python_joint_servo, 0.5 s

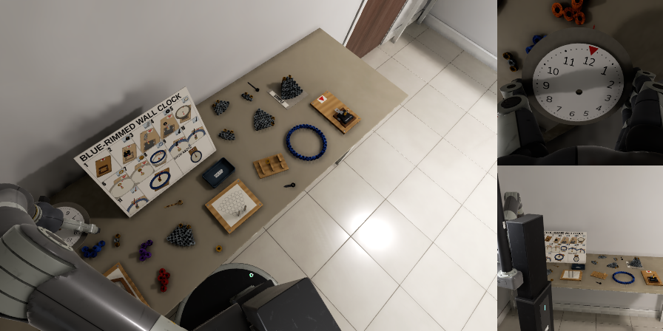R joints 64 54 0 82 -11 48 -47, 353 -584 80, 4 -4 -100, 86 -50 5, 152, tips 0 -106 167, 30 95 176, 0 100 172, -30 94 175. Torso joints 833. Base. Camera -12 -133 1049, -27 -34 -90, -86 50 8
arm.servo_j([1.117, 0.949, 0.006, 1.424, -0.199, 0.839, -0.823])
arm.gripper.move(0.152)
arm.move_thumb(0.000, -0.106, 0.167)
arm.move_index(0.030, 0.095, 0.176)
arm.move_middle(0.000, 0.100, 0.172)
arm.move_ring(-0.030, 0.094, 0.175)
torso.move(0.833)
base.move(0.000, 0.000, 0.000)

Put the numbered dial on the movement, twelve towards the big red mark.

arm.servo_j([0.918, 0.713, -0.198, 1.878, 0.073, 0.614, -0.121])
arm.move_thumb(0.000, -0.099, 0.171)
arm.move_index(0.030, 0.092, 0.177)
arm.move_middle(0.000, 0.097, 0.174)
arm.move_ring(-0.030, 0.090, 0.178)
